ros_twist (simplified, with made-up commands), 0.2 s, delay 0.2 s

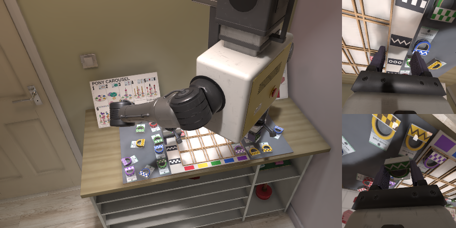R 14 -301 85, 0 0 -100, 7 100 0, 50. L 347 -11 84, 1 -1 -100, 61 79 0, 61. Base. Camera -315 715 1183, 49 -54 -68, -77 -64 -5

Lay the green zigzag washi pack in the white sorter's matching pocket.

right_twist: {linear: {x: 0.229, y: 0.166, z: -0.014}, angular: {x: 0.00, y: 0.01, z: -0.73}}
right_gripper: {position: 0.050}
left_twist: {linear: {x: -0.033, y: 0.142, z: -0.016}, angular: {x: 0.01, y: 0.01, z: 0.04}}
left_gripper: {position: 0.061}
cmd_vel: {linear: {x: 0.000, y: 0.000}, angular: {z: 0.00}}
